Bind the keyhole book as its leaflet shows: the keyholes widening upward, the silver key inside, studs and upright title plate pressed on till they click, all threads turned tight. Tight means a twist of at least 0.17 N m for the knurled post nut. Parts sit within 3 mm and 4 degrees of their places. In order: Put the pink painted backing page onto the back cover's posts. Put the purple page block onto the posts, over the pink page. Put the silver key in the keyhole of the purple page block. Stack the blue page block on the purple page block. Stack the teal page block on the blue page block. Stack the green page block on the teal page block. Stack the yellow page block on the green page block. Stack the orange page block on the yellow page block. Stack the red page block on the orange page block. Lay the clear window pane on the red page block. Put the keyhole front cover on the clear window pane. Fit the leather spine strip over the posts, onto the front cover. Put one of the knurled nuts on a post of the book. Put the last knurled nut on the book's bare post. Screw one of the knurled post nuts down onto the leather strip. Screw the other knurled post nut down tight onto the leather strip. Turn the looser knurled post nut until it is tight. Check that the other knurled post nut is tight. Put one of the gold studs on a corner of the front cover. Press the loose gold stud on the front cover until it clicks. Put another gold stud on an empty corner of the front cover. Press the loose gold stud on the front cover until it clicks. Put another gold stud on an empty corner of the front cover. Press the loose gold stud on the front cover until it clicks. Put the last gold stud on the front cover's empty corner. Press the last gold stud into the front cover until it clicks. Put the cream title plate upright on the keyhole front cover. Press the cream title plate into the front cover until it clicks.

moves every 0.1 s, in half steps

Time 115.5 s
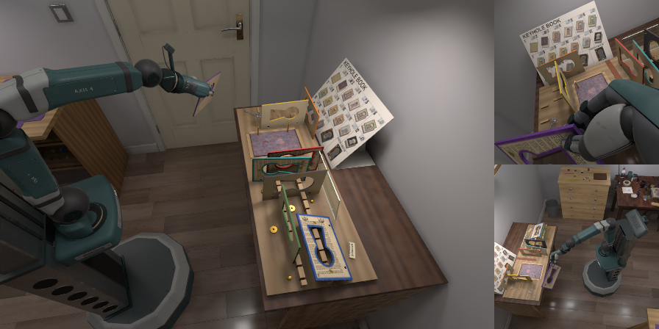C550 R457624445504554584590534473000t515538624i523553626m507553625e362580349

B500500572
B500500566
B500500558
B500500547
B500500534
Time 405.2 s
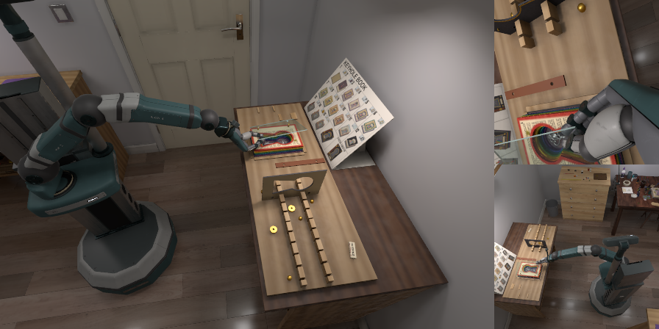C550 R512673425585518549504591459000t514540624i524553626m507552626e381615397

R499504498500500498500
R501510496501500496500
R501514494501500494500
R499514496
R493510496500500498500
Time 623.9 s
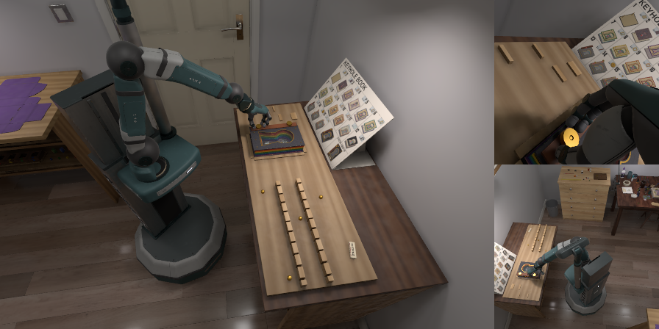C550 R511681453501600497590500544028t516525624i524566625m506570625e417582408

R498502501489482495500m500498499
R498502501491484494500t498500500
R498502501491484494500m500498499
R498502501489482493500m500499500
R500502502493486494500
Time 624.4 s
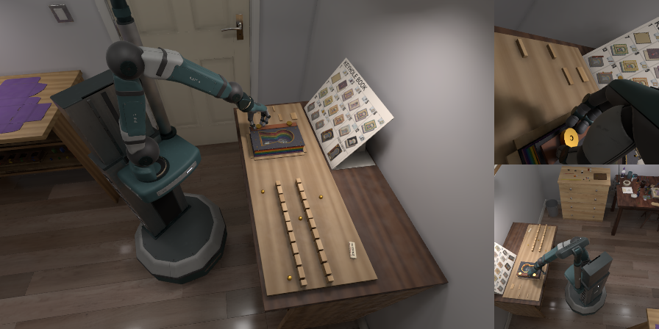C550 R511681453508599489582500557026t515526624i524566625m506567624e417582408

R500502502497494497500
R500502500
hold
Rt500502501i500498501m501497501
hold
Rt500503501i500497501m500497501
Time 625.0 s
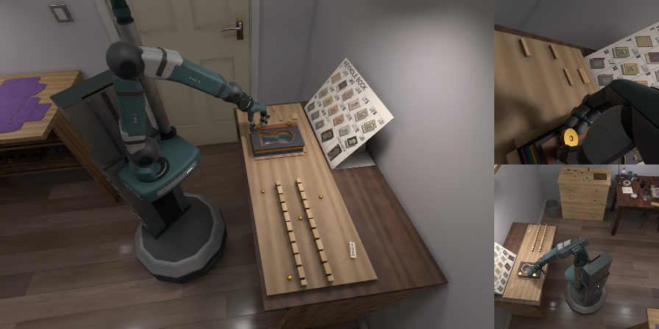C550 R511681453508599488581500558024t515526624i524565625m507565625e417582408

Rt500505500i500495500m500495500
Rt500506500i500494500m500495500
Rt500507500i500494500m500499500
Rt501506498i500497499m500498499
Rt501514495i499495497m500494497
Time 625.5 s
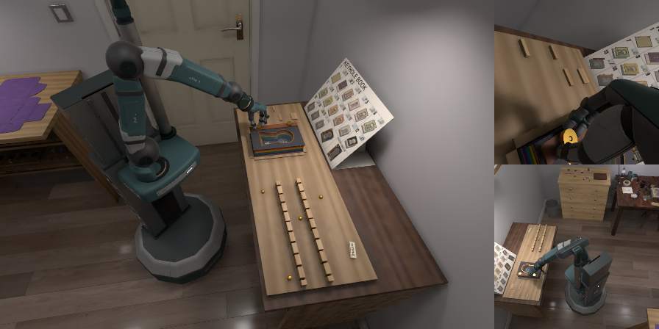C550 R511681453508599488581500558019t515528625i524560626m506563626e417582408

Rt502521492i498491496m499490495
Rt502522493
R500502500502504500500i498491497m499490496
R502502500507510504500
R502502499509516504500t503521493
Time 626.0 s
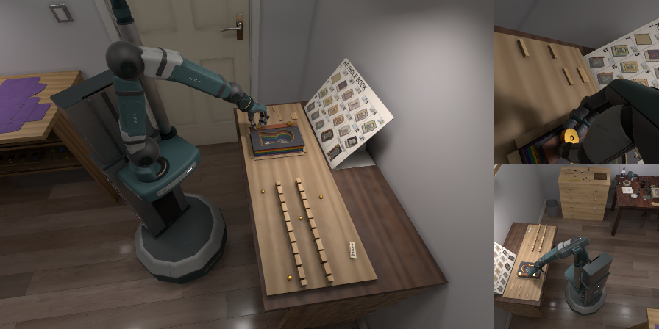C550 R510681453507599490583500556016t514530624i524559625m506562625e417582408

R502502499511516505500t504521493i498491497
R503502497511516505500
R503502497511518505500
R503502497511518505500
R503502497511516505500t506521493
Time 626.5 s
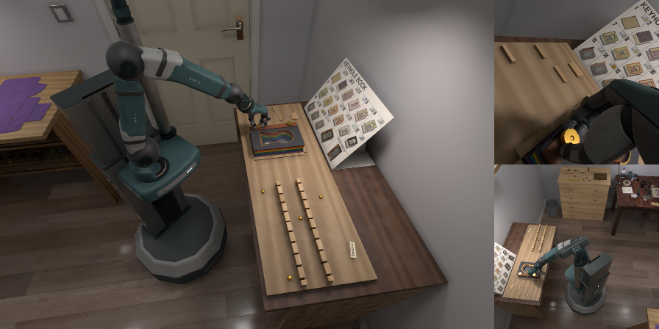C550 R511681453501600499591500542015t512530624i524559625m506562625e417582408

R503502497511516505500
R503502497511518505500
R503502497511518505500
R503502497512518503500
R501502496512518503500t507521493
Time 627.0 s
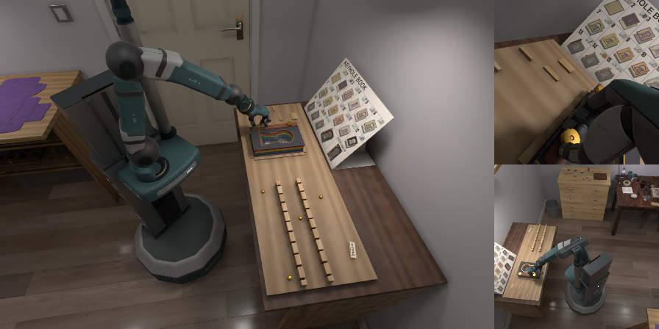C550 R511681453498600508596500528015t513530624i524559625m506561624e417582408

R501502496512518503500
R501502496512518503500
R501504496512518503500
R501504496510514502500
hold
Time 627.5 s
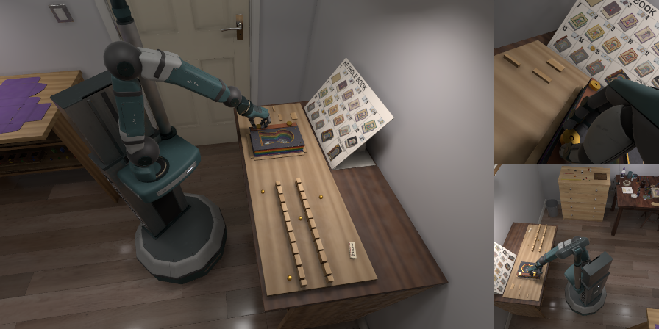C550 R511681453498598519599499515016t512530624i524560625m506561624e416582407

hold
Rt509522493i498490496m500492497
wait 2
Rt505511497i499494498m500496499
Rt499500500i499500500m499500500
Rt500498500i500502500m500502500
Rt500496500i500504500m500504500
Rt501494500i500509500m500508501
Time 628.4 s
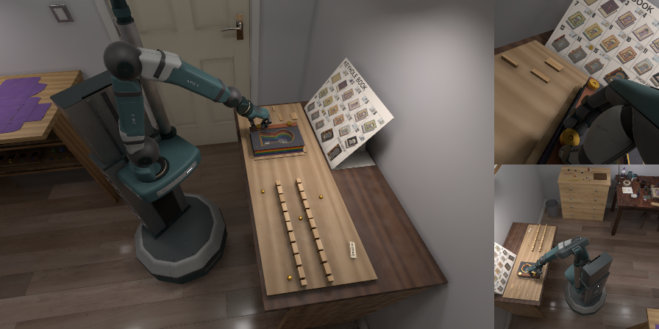C550 R511681453498598519599500514021t512527624i524563625m506564623e416582407

Rt502493501m500509502
Rt503494501m500509502
Rt503496500i500501500m501509502
Rt503497500m501508502
Rt502499500m500508503
Rt500502500
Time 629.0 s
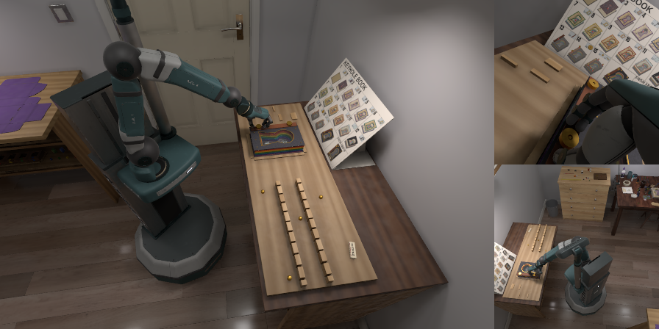C550 R511681453498598519599499514035t516521624i524570626m506571624e416582407

Rt499503500
hold
R500494502
R500474502
R511460505498496500500m500503501
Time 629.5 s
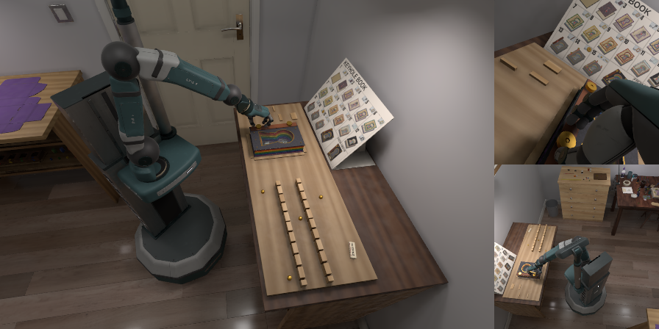C550 R511677453498598519599500514035t515523624i524570626m506577627e415581407

R531460509492490498500m500495499
R553476512486482497500m500494499
R570492517481476493500m500494499
R576502516480472491500
R581504515478472491500
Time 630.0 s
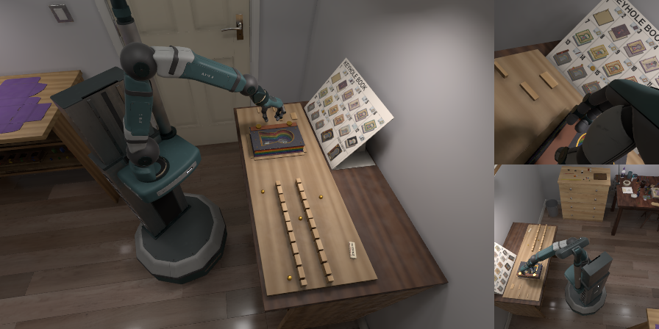C550 R527673456500600503594499533032t515523624i524570626m506570626e425584411

R579504513478472491500
R575506512480472491500
R566504509483476492500
R550502506487484495500
R531502501493490496500
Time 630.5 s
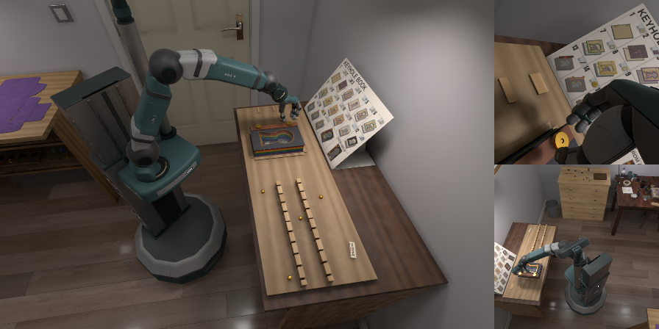C550 R545674458507599488585501552032t515523624i524570626m506570626e440591416

hold
hold
hold
R500512500
R502524499
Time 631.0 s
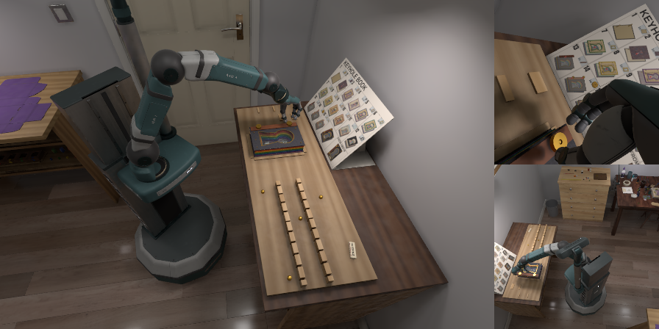C550 R545676458508599488585500553032t515523624i524570626m506570626e442592417

R502526499
R500522498
R498516500
R498514500
R500508500
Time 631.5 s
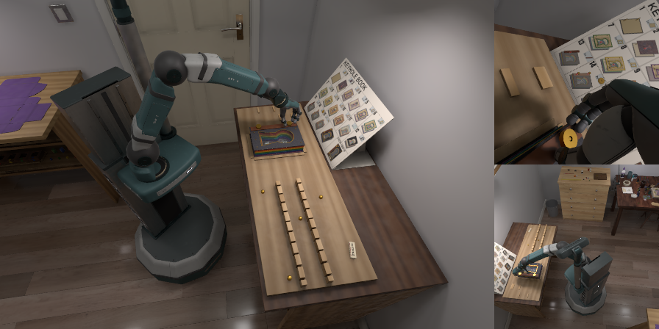C550 R546680458508599488585500553032t515523624i524570626m506570626e443593417

hold
Rt500504500i500494500m500494500
hold
Rt500505500i500494500m500494500
Rt500505500i500494500m500494500
Rt500506500i500494500m500494500
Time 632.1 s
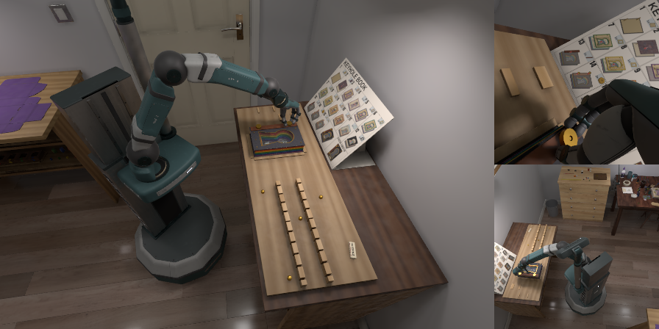C550 R545680458508599487585500553022t515526625i524563626m506562626e444593417

Rt500506500i500493500m500497500
Rt500502499i499492499m500500499
Rt501507498i499496498m500496498
Rt502515496i498494497m500491496
Rt503523493i497490496m499488495
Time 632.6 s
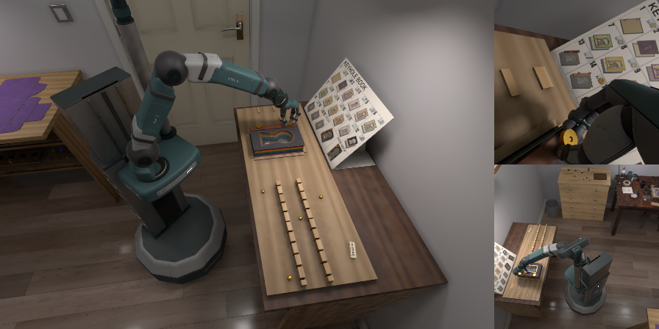C550 R546680458508599487585500553017t514528624i525560626m506560625e444593417

Rt503523493i497489496
R500504498504506501500i497488496
R503502497509512504500
R503502497511516505500
R503502497511518505500
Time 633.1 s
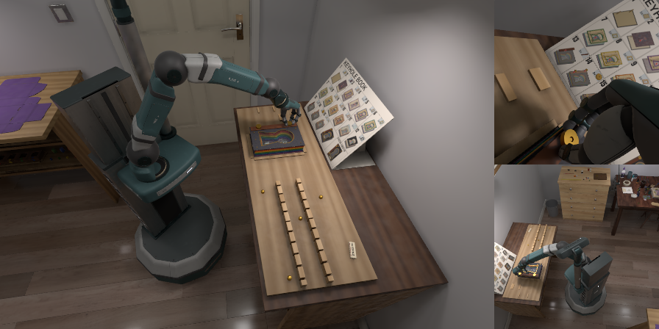C550 R545681458504600493589500545016t512529624i524559626m505560625e444593417

R503502495511518505500
R503502495511516505500t506522493
R503502495512516503500
R501502494512518503500
R501504496511518505500
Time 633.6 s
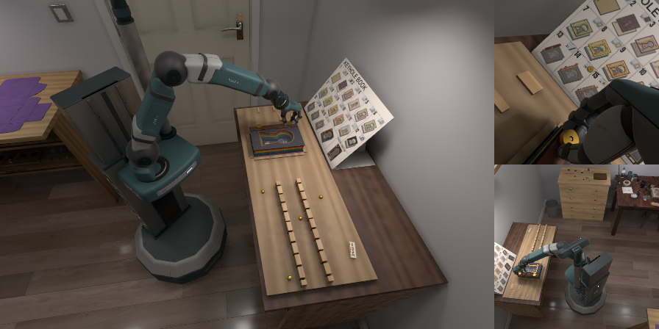C550 R546681458500600503595499531015t514529624i524558626m505559625e444593416

R501504496511516505500
R501502496512516503500
R501502496512518503500
R501504496512518503500
R499504496512516503500
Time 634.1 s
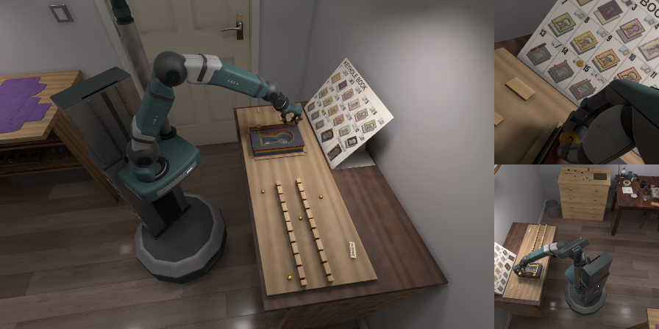C550 R546681457498599513599499516015t515528624i524558626m505559624e443593416

R499504496512516501500
R499504498512516501500m500491498
R499504498508512502500
hold
hold
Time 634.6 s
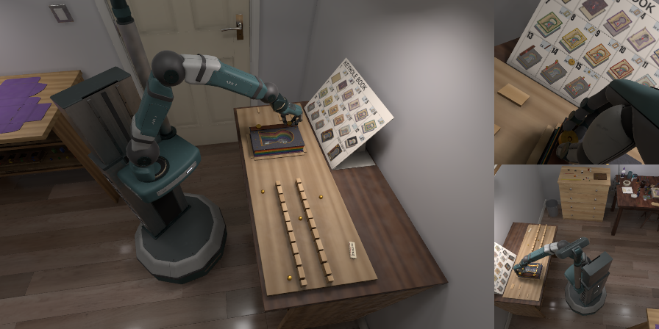C550 R546680457500598520600499507015t516528625i524558626m505558625e443592415

Rt501518495i499492497m500494498
Rt500506498i500497499m500498499
Rt500499500i500501500m500501500
R498504500t500497500i499503500m500503501
Rt500495500i500505500m500506501
R498504501t499493500i499512499m500512501
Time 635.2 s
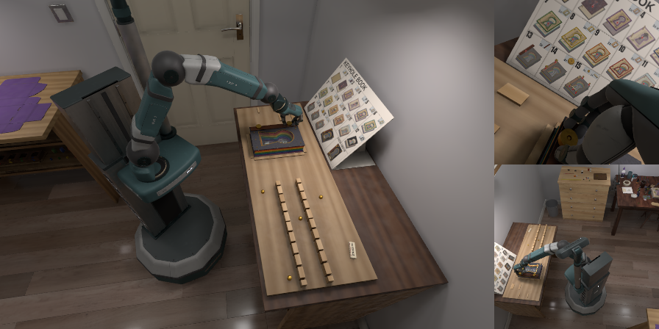C550 R546680457499598520600499507023t516524625i524563626m505561624e443592415

Ri499511499m501513501
Ri500506500m501512502
R499504504500498500500i501500500m501509501
R501504504496494501500i500498500m501507501
R501504504490488500500t500506499m501502501
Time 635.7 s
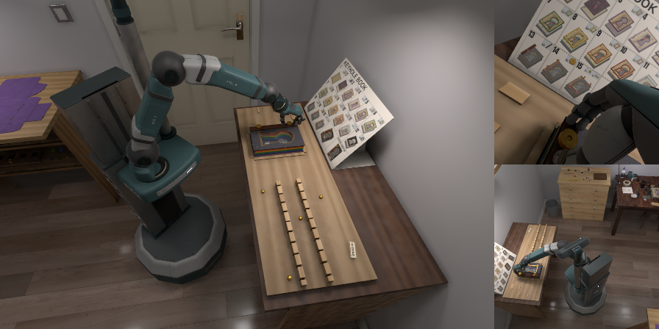C550 R546680457499598518600499510037t515519625i524570625m506573624e443592415

R499504504488484499500t501513498i499497499m500496500
R499504506488482499500t501520496i499493499m499492499
R499502506488482499500t501520495i499492498m499490498
R499502504488484497500t499495501i501503501m500501502
R503500505488484497500t499492501
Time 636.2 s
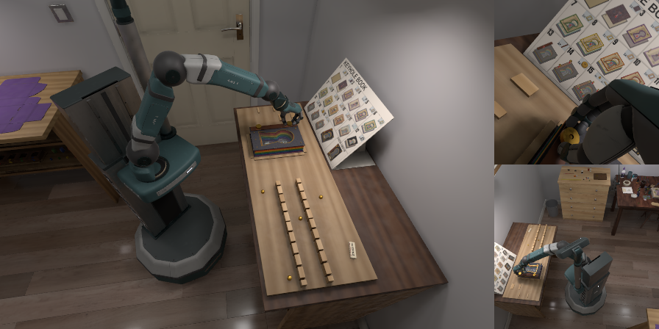C550 R546681457499600507597499525024t515528624i523567625m506566624e443593416

R503500505488484497500t499491501i501506501
R499502504488484497500t500496501i500502500
R497502503489482495500m500503501
R499502504489482495500m501503500
R500504502489484495500m500501500
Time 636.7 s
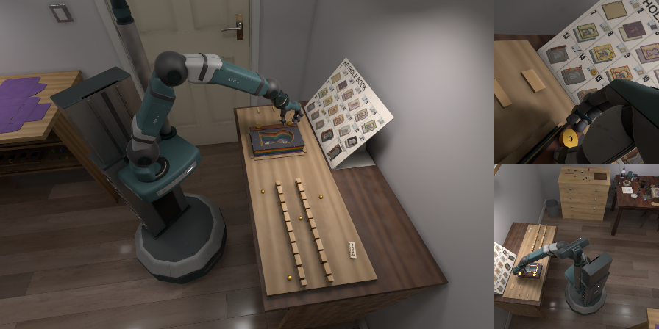C550 R546680458502600496592499540033t516523625i524570625m507571625e444593417

R498504501489484495500
R498504501489484495500t498500500m500499500
R498504501489484495500
R500504500489484493500t497500500
R500504502
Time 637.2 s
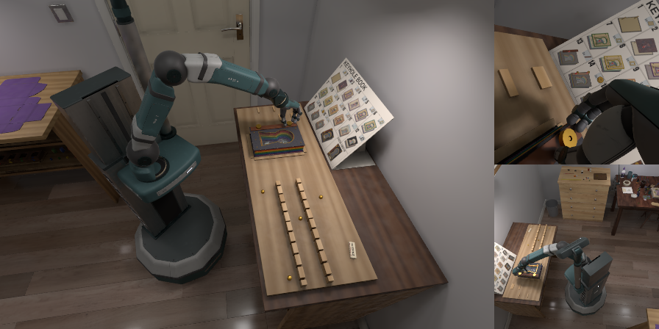C550 R546680458508599488585500552032t516524625i524570625m507570626e444593417

hold
hold
Rt499505500i500495500m500494500
Rt500506500
Ri500495500m500494500
Rt501507500i500495500m500494500
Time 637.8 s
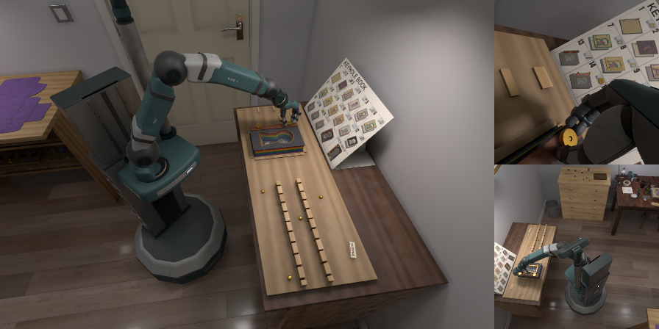C550 R546680458508599488585500553024t514526625i524565625m507564626e443593417

Rt501502499i500495500m500494500
Rt501501499i500495500m500494500
Ri500495500m500499499
R500504500500500500500i500495500
Rt501510498i499498499m499495498
Rt502518496i499495498m499491497
Rt502524493i498491496m499489496
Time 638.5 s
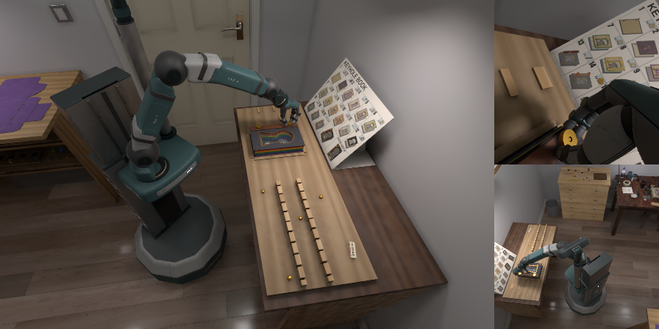C550 R546680458508599488585499553018t514527624i524559625m506559625e443593417

R500504498503506503500
R500504498507512504500i498490496m500488495
R500504498511516505500
R500502498511518507500
R500502498511518507500
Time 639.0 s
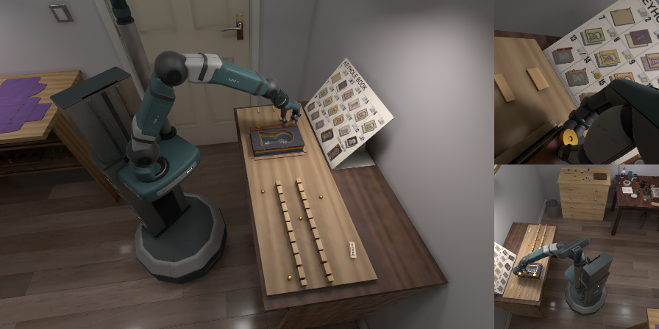C550 R546680458503600494590500544016t513528624i524558625m507559626e444593417

R500504498511516505500
R501502496512516503500t505523493
R501502496511516505500
R500504498511518505500
R499504498512518503500
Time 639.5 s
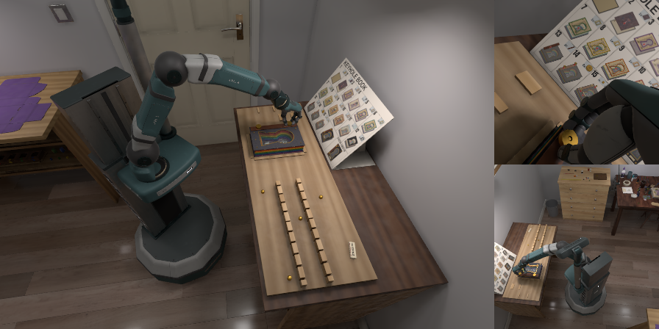C550 R546681457499600503596500529016t513527624i524558625m507559625e444593416

R499502498512516503500
R499504498512516503500
R499504498512518503500
R499504498514518503500
R499504498514518503500
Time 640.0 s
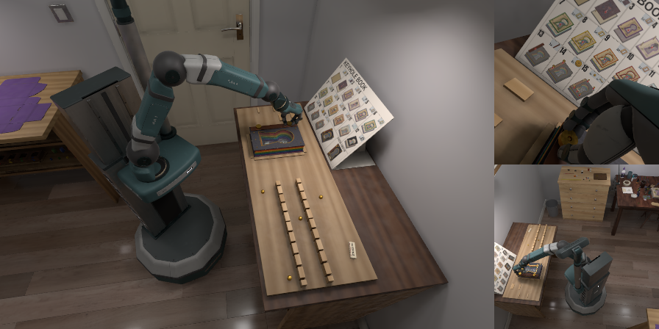C550 R546680457499599514599499515016t513527624i524558625m507558625e443592416

R498504500512516503500
R498504500508510502500t506523493
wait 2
Rt503518495i499493498m499492497
Rt501506499i500498499m499497499
Rt499499500i500501500m500501500
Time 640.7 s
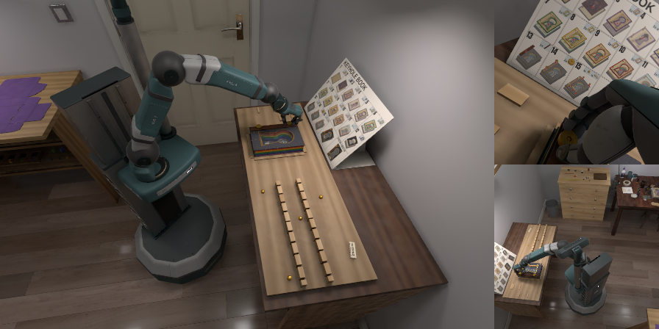C550 R546680457500598520600499507018t515526625i524559625m507558625e443592415

Rt500497500i500503500m500503500
Rt500495499i500505500m501505500
Rt500494500i500510500m500512501
Rt500495500i500508500m500513501
Rt501497500m499512501
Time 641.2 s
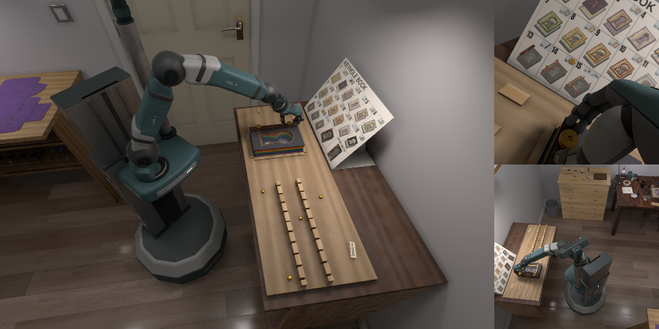C550 R546680457499598520600499507034t514520625i524569625m507569624e443592415

Rm499509501
R500504502496494499500t501501500
R500504502490486500500t500506500i500499500m500502501
R501504502488484499500t501513498i499496499m500496500
R501502502488484499500t501520496i499492499m500492499
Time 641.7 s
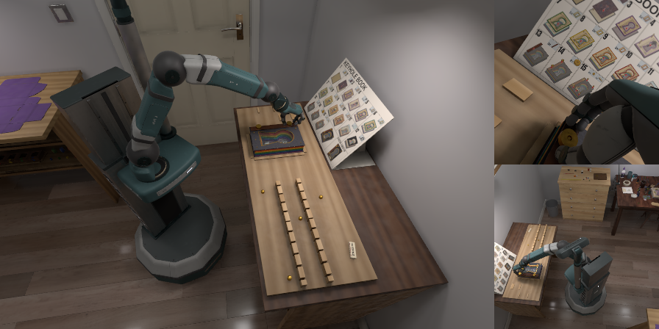C550 R546681457499599513599499516028t516526624i524567625m506571624e443592416

R499502506488484499500t501519495i499491498m500491498
R499502506488482497500t501514496i499494499m500494499
R503500505488482497500t501509498i500498500m500498500
R503500505488484497500t500501500i500502501m500504502
R503500505489484495500t499496501i501504501m500506502
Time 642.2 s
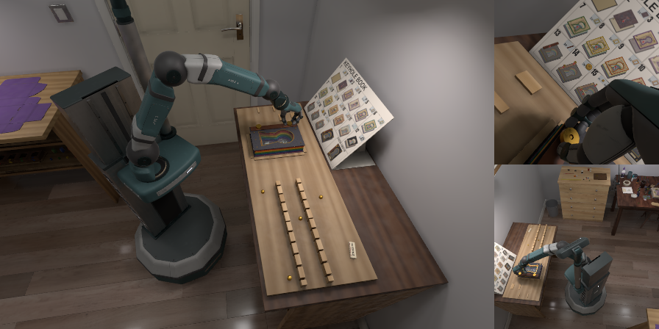C550 R545681457499600502595500531021t516529624i523564625m506566624e444593416

R501500502489482495500
R501502502489482495500t499495501i500505501
R500502502489484495500i500503500
R500502502489484495500t499496501i500502500
R498504501489484495500t498496500
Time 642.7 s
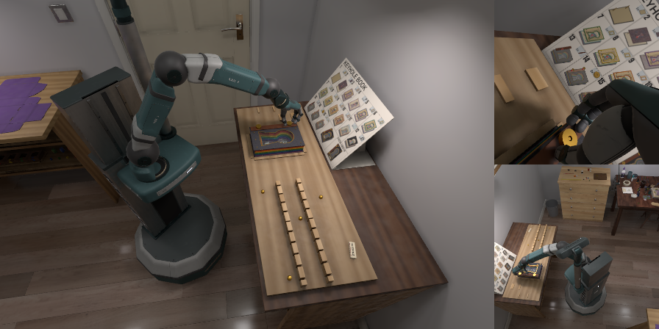C550 R546680458504600493589500545030t516525625i524569625m506570625e444593417

R497504503489484493500t498496500
R498504501491484494500
R500504500493490496500
R500504500
hold
Rt499503500i500495500m500496500
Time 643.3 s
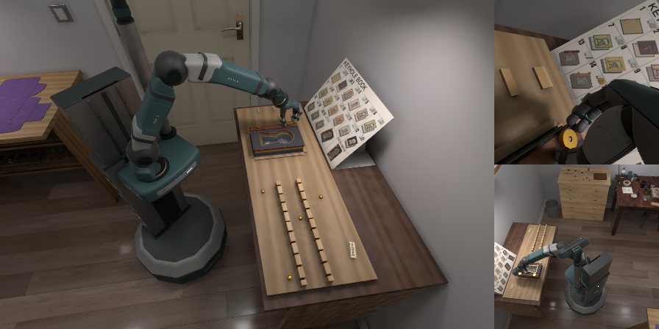C550 R546680458508599487585500553032t515523624i524569625m506570625e444593417

Rt500504500
Rt500505500i500494500m500496500
Rt500505500i500494500m500496501
Rt500505500i500494500m500496501
Rt500506500i500494500m500495500
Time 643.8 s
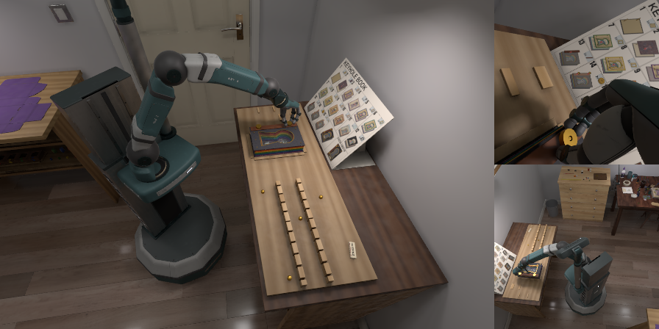C550 R546680458508599487585500553021t515526625i524561626m506563626e444593417

R500504500t501506500i500493500m500494500
Rt501503499i500497499m500499499
Rt501511497i499495498m500496498
Rt502519494i498492496m500492496
Rt503523493i497489496m499490496
R500504498504506501500m499490495
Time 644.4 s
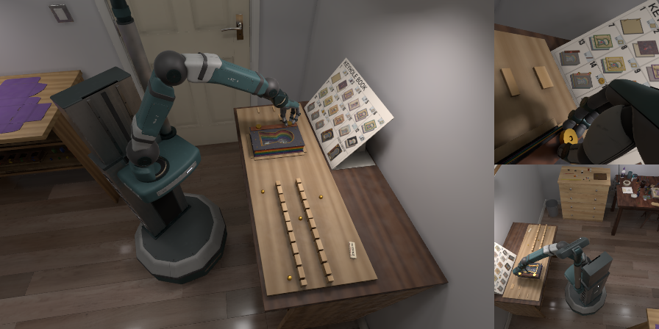C550 R546681458508599487585500553016t514529624i524559626m506561625e443593417

R502502499509514504500i497488496m499489495
R503502497511518505500
R503502497511516505500
R503502497511516505500
R503502495511518505500
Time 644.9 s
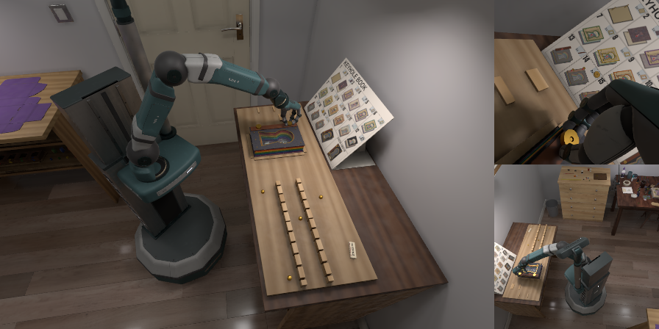C550 R546681458502600495591500541015t512529624i524558626m506561625e444593417

R503502495511518505500t507522493
R503502495512516503500
R501502496512516503500
R501502496512518503500
R501502496512518503500
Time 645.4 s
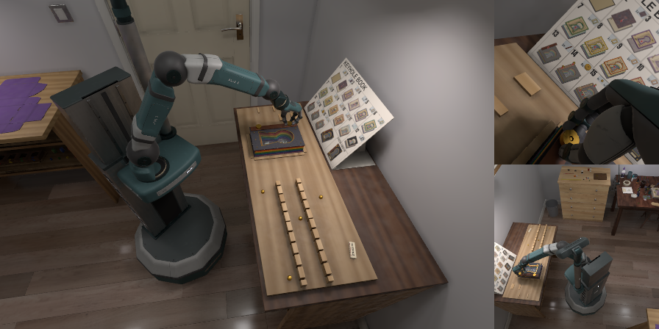C550 R546681458499600506596499526015t513529624i524557626m506560625e444593416

R501502496512516503500
R501502496512516503500
R501502496512518503500
R499502496514518501500m500491497
R499504496512516501500
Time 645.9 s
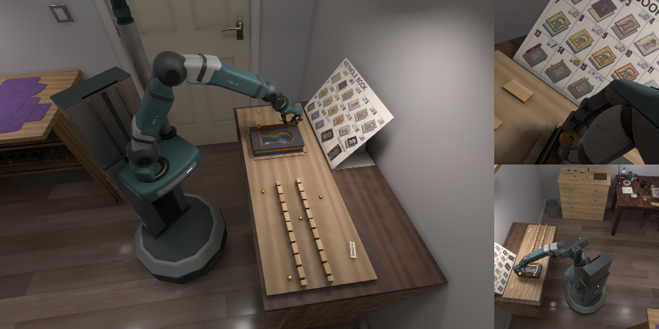C550 R546680457499599517599499512015t514529624i524558626m506560624e443592416

R499504498508510502500
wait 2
Rt504517495i498491497m500494498
R500504500t501506499i499497499m500498500
Rt500499500i500501500m500501500
Rt500497500i500503500m500503500
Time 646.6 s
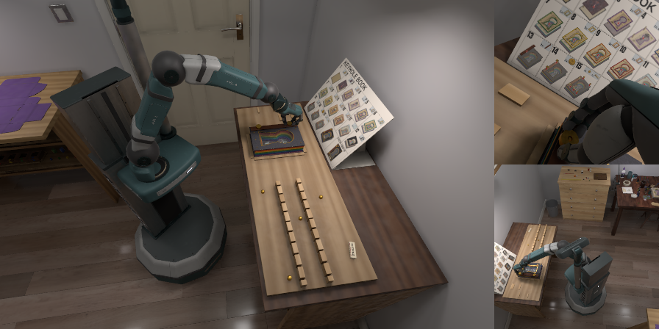C550 R546680457499598520600499507017t514527625i524559626m506560624e443592415

Rt500496499i500505499m500505500
Rt501493500i500513499m500510501
Rt501493500i500511500m500511502
Ri500506500m500511502
Rt501499500m501509502
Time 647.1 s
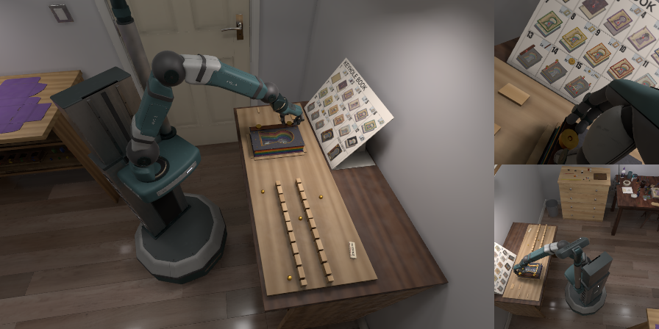C550 R546680457499598520600499507035t515520624i524571626m506569624e443592415

R500504502496494499500t500503500i500499500m501508502
R499504504490486500500t500504500
R499504504488484499500
R499504504488484499500
R499504504488484499500m500503502
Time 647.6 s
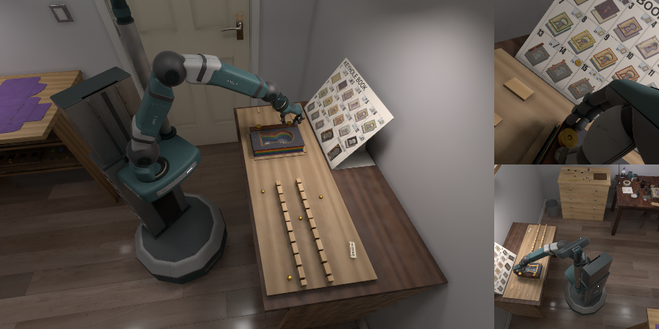C550 R546680457499599512598499517034t515523624i524570626m507573625e443592416

R501504506488482499500
R501502506488482497500m500502502
R499504506488482497500
R497504505488484497500
R497504505488484497500m500501501
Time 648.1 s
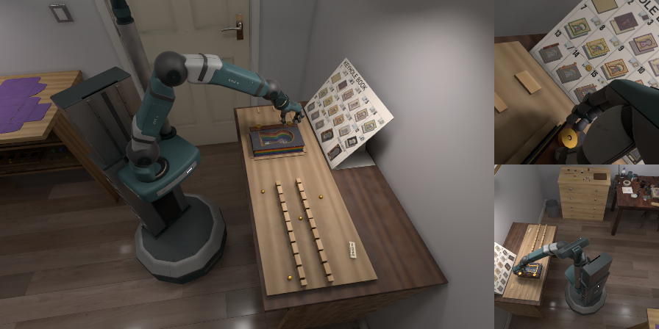C550 R546681457501600501595499532033t515523624i524570626m506573626e444593416

R499502506488484497500
R499502506488484497500
R499504504489484495500m501500500
R497504503489482493500
R497504503489482495500m500499500
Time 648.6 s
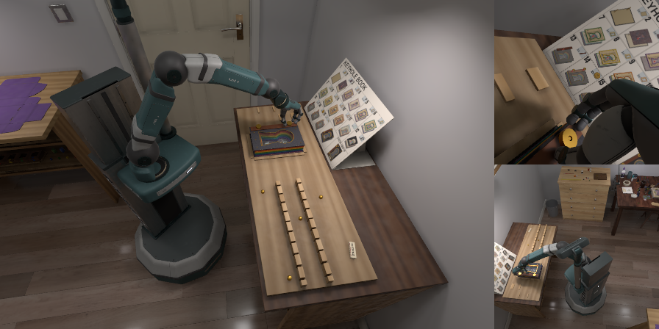C550 R546680458505600492589499546033t516524624i524570626m507573626e444593417

R498504501491484496500m500497499
R500504500495490497500
hold
Rt498499501
Rt498503501i500494500m499495500
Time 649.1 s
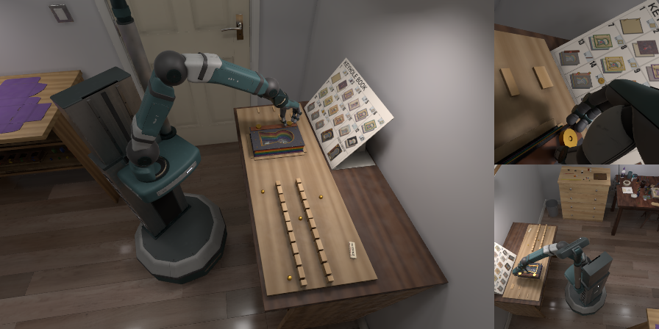C550 R546680458508599487585500553031t516524625i524570626m507570625e444593417

Rt499504500
Rt499506500i500494500m500495500
Rt499507500i500494500m500495500
Ri500494500m500495500
Rt500501499i500494500m500495500
